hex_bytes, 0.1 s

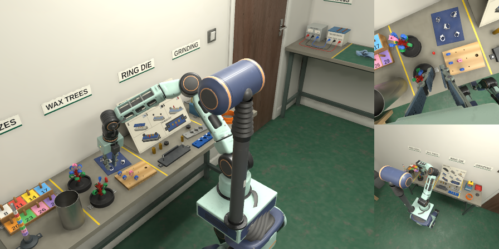R -381 976 1164, -18 96 20, 75 1 66, 23. Base. Camera 1135, -2 55 83, 100 3 0

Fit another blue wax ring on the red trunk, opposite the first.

7D087980F87F87E681D53800800800
